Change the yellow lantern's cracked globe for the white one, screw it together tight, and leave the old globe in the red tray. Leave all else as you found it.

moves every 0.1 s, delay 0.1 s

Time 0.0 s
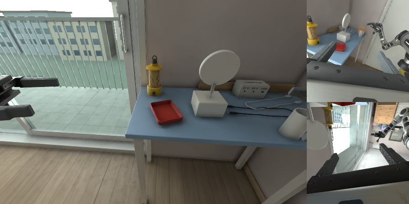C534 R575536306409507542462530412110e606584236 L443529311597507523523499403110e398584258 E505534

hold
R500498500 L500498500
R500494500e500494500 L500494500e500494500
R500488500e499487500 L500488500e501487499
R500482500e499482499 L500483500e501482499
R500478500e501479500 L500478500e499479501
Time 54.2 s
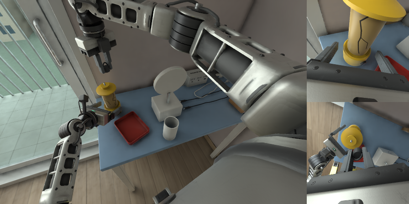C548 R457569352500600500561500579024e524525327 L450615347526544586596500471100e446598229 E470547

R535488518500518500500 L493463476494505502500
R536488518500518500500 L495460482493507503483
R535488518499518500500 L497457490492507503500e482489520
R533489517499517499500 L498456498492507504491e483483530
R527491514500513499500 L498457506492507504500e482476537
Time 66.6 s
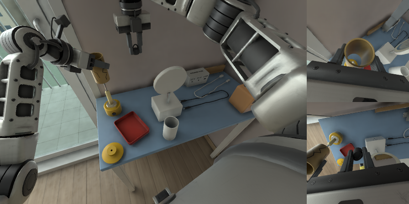C548 R485558367500600500591500541024e545522331 L453563354538563568588500452057e431571258 E470547

L523503476500506500500
L530512470500507500500
L531522469500507499500e510527480
L526533473500506499500e512529475
L522540477500505500500e510527473
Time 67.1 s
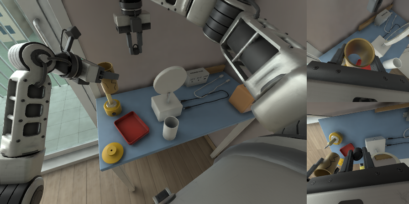C548 R485558367500600500591500541024e545522331 L464567344543562565583500445057e433580251 E470547

L519544480500504500500e508524472
L518546482499504500500e508522471
L517545483499504500500e507519472
L516543483500504500500e507517472
L513535486
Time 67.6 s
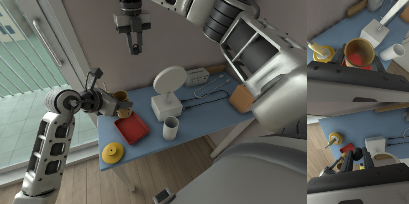C548 R485558367500600500591500541024e545522331 L476592331549562561578500437057e438593236 E470547

L509524490500502500500
L505512495
hold
hold
hold
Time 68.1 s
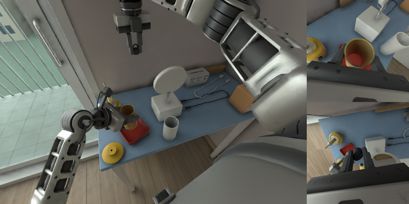C548 R485558367500600500591500541024e545522331 L481604327551562559576500435057e440597229 E470547

L500500500
L500502500
L500513500
L499522500
L499520499
L500514499
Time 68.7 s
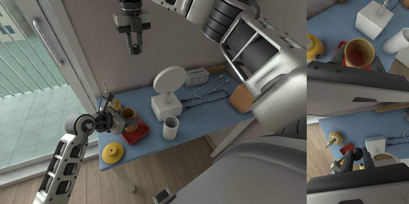C548 R485558367500600500591500541024e545522331 L480610327551562559576500435057e440598227 E470547

L500507500
hold
hold
L500501500500500500520
hold
hold
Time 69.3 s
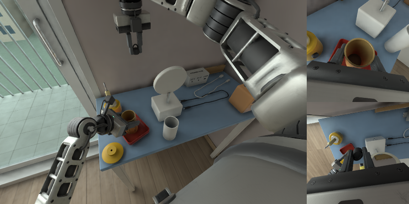C548 R485558367500600500591500541024e545522331 L480612327551562559576500435057e440598226 E470547

hold
L497493497500500500505
L491483490
L490473485500500500505e492500495
L493464483500501500500e493499499
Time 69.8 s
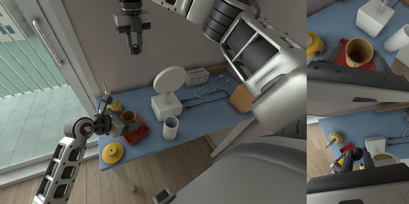C548 R485558367500600500591500541024e545522331 L479609325551562559576500435082e438598225 E470547

L501459486500503500500e495496507
L511458490500504500500
L523466492500505500503
L535480491500508500500
L540497490500509500500
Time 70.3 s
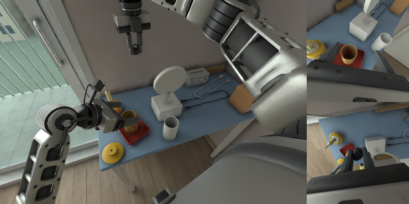C548 R485558367500600500591500541024e545522331 L482589317554562557572500431090e437596229 E470547

L540513489500509499500
L538524489500509499500e516507491
L537526490501508500500e516507491
L532522492501507500503e513505493
L524517493500505500500
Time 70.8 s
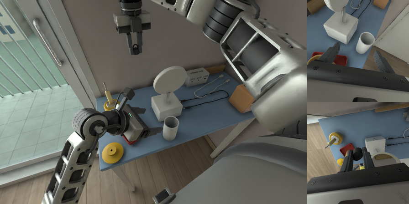C548 R485558367500600500591500541024e545522331 L502594312563562548560500420090e445598229 E470547

L514511496500503500500
L506504498
hold
hold
hold
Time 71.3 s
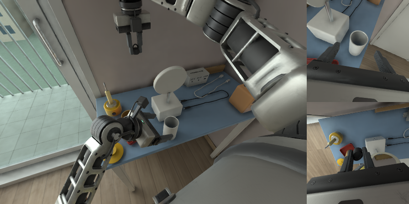C548 R485558367500600500591500541024e545522331 L511600310566561544555501417093e448599227 E470547

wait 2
L507507505500500500494
L514514510500500500487
R500500500 L519518513e503496510
L520519513500500500494e500494513
L519518512e501494513
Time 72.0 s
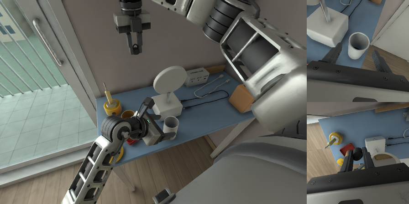C548 R485558367500600500591500541024e545522331 L515604313566561544555500416080e449598230 E470547

L516516511e500494513
L511511508e498495511
L507507505e498496507
L504503502
L501501500500500500497
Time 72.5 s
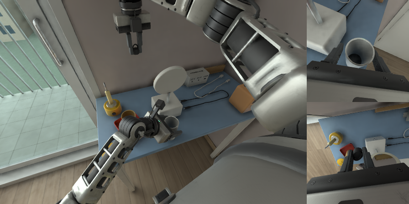C548 R485558366500600500591500541024e545522331 L524613318566561543555500416074e449595236 E470547

L500500500500500500497
L500500500500500500480
L500500500
hold
hold
L499484500
